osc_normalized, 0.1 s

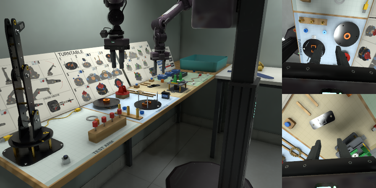R 403 -104 109, 0 0 -100, -64 -77 0, 41. L 383 333 214, -1 0 -100, 100 0 -1, 34. Base. Camera -246 1094 387, 53 -79 -30, -84 -55 -1

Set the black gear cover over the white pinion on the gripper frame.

[0.055, -0.009, -0.016, -0.003, 0.004, 0.105, 0.25, 0.000, 0.000, 0.000, 0.000, 0.000, 0.000, 0.38, 0.000, 0.000, 0.000]
